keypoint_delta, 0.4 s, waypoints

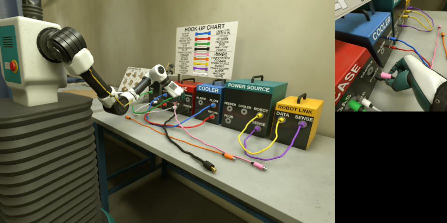R 83 248 1145, 25 77 58, 77 21 -61, 3, tips 17 35 124, 16 61 125, 7 45 63, -10 43 55, -22 42 51. Base. Camera 377, 1 28 96, 100 -3 0

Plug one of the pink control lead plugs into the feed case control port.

R506508520515504490505502492t502516495i503483494m500501499r500500500l500500500
